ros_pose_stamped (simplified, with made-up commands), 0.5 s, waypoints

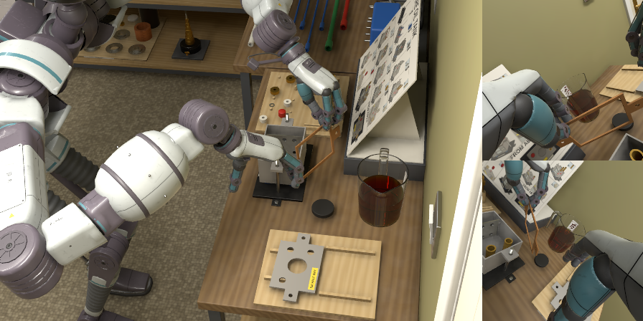R 666 -277 1039, 0 0 -100, 94 34 0, 118, tips 21 -12 152, 30 127 154, 6 127 154. L 780 -48 1034, 23 -18 -96, -85 44 -29, 0, tips 21 -49 152, 33 -66 154, 9 -67 154. Base. Camera 934 -1412 2238, -19 69 -70, 98 20 -7
right_pose: {position: {x: 0.6664, y: -0.2774, z: 1.0387}, orientation: {x: -0.576, y: -0.818, z: 0.000, w: 0.000}}
right_gripper: {position: 0.1183}
right_thumb: {thumb_x: 0.0211, thumb_y: -0.0115, thumb_z: 0.1525}
right_index: {index_x: 0.0296, index_y: 0.1270, index_z: 0.1544}
right_middle: {middle_x: 0.0056, middle_y: 0.1273, middle_z: 0.1544}
left_pose: {position: {x: 0.7803, y: -0.0477, z: 1.0335}, orientation: {x: -0.510, y: 0.847, z: -0.137, w: 0.055}}
left_gripper: {position: 0.0000}
left_thumb: {thumb_x: 0.0213, thumb_y: -0.0487, thumb_z: 0.1524}
left_index: {index_x: 0.0334, index_y: -0.0661, index_z: 0.1544}
left_middle: {middle_x: 0.0087, middle_y: -0.0674, middle_z: 0.1540}
base: {forward: 0.0000, left: 0.0000, turn_left: 0.000}

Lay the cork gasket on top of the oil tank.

right_pose: {position: {x: 0.6652, y: -0.2765, z: 1.0395}, orientation: {x: -0.576, y: -0.818, z: 0.000, w: -0.001}}
right_thumb: {thumb_x: 0.0211, thumb_y: -0.0116, thumb_z: 0.1532}
right_index: {index_x: 0.0299, index_y: 0.1278, index_z: 0.1543}
right_middle: {middle_x: 0.0056, middle_y: 0.1276, middle_z: 0.1544}
left_pose: {position: {x: 0.7390, y: -0.0301, z: 1.0784}, orientation: {x: -0.547, y: 0.779, z: -0.254, w: 0.173}}
left_thumb: {thumb_x: 0.0233, thumb_y: -0.0646, thumb_z: 0.1465}
left_index: {index_x: 0.0316, index_y: -0.0575, index_z: 0.1511}
left_middle: {middle_x: 0.0081, middle_y: -0.0603, middle_z: 0.1507}
base: {forward: -0.0001, left: 0.0002, turn_left: 0.000}
